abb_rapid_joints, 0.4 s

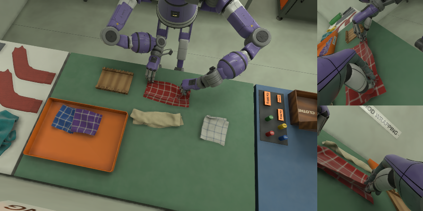R joints 96 27 -124 129 -17 -113 118, 430 -69 27, 57 -7 -82, 82 -9 57, 0, tips 14 43 126, 23 52 126, 3 50 127, -12 47 122. L joints 97 55 -86 100 107 -55 -58, 460 147 27, 0 0 -100, 1 100 0, 0, tips 15 -42 123, 21 -55 125, 4 -53 124, -13 -49 122. Torso joints 400. Base. Camera 972 54 971, -38 -5 -93, -18 98 2
T_ROB_R: MoveAbsJ [95.5,27.0,-124.0,128.7,-17.0,-112.9,118.2], vmax, fine, tool0;
T_ROB_R: g_MoveTo 0.0;
T_ROB_R: Set_thumb [14.4,42.8,125.6];
T_ROB_R: Set_index [22.9,52.3,126.3];
T_ROB_R: Set_middle [2.7,49.5,126.9];
T_ROB_R: Set_ring [-12.5,46.7,121.5];
T_ROB_L: MoveAbsJ [96.6,55.2,-86.0,99.7,106.7,-54.6,-58.3], vmax, fine, tool0;
T_ROB_L: g_MoveTo 0.0;
T_ROB_L: Set_thumb [14.9,-42.2,122.8];
T_ROB_L: Set_index [21.1,-55.1,125.4];
T_ROB_L: Set_middle [4.1,-53.4,124.4];
T_ROB_L: Set_ring [-12.6,-49.3,121.9];
Set_torso [400.1];
Set_base [0.0,0.0,0.0];

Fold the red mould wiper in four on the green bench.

T_ROB_R: MoveAbsJ [92.0,28.5,-121.0,129.3,-20.2,-112.7,114.5], vmax, fine, tool0;
T_ROB_R: g_MoveTo 0.6;
T_ROB_R: Set_thumb [16.6,61.4,119.3];
T_ROB_R: Set_index [20.1,38.9,121.7];
T_ROB_R: Set_middle [4.0,43.0,123.6];
T_ROB_L: MoveAbsJ [97.1,56.6,-86.0,102.4,106.1,-54.5,-56.4], vmax, fine, tool0;
T_ROB_L: Set_thumb [16.2,-49.2,120.7];
T_ROB_L: Set_index [20.5,-48.3,122.8];
T_ROB_L: Set_middle [4.1,-53.0,123.8];
T_ROB_L: Set_ring [-12.6,-49.2,121.9];
Set_torso [401.4];
Set_base [0.1,-0.1,0.0];
